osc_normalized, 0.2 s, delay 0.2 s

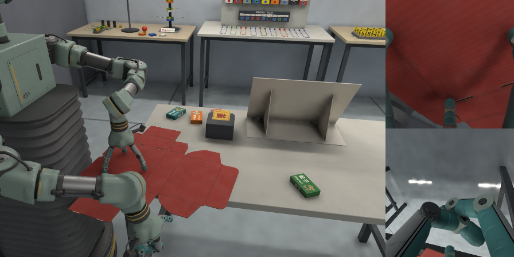R 645 -376 764, 28 1 -96, -77 60 -22, 88, tips 0 31 95, -13 -7 113, -96 55 128. L 428 -40 802, 0 0 -100, 98 -18 0, 142, tips 0 82 147, 70 -41 147, -70 -40 147. Base. Camera 808 -880 1469, -12 86 -50, 99 15 1

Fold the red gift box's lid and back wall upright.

[0.014, 0.094, -0.070, 0.000, 0.000, 0.000, -0.27, 0.000, 0.003, 0.010, 0.000, 0.000, 0.000, 0.000, 0.000, 0.000, 0.000, 0.000, -0.042, 0.000, 0.000, 0.000, -1.00, 0.000, 0.000, 0.000, 0.000, 0.000, 0.000, 0.000, 0.000, 0.000, 0.000, 0.000, 0.000]
